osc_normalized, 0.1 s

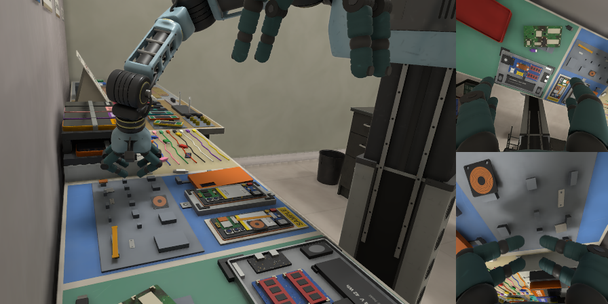R 377 -446 44, -16 -26 -95, 86 -52 0, 18, tips 19 -17 109, 19 17 109, -19 17 109, -19 -17 109. L 449 22 350, 0 0 -100, 0 -100 0, 112, tips 19 66 131, 19 -66 131, -19 -66 131, -19 66 131. Base. Camera 726 201 356, -68 -66 -32, -71 70 7

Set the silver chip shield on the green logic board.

[0.057, -0.061, -0.008, -0.020, 0.006, 0.103, 0.68, 0.000, 0.000, 0.000, 0.000, 0.000, 0.000, 0.000, 0.000, 0.000, 0.000, 0.000, 0.000, 0.000, 0.000, 0.000, 0.000, 0.000, 0.000, -1.00, 0.000, 0.000, 0.000, 0.000, 0.000, 0.000, 0.000, 0.000, 0.000, 0.000, 0.000, 0.000, 0.000, 0.000, 0.000]
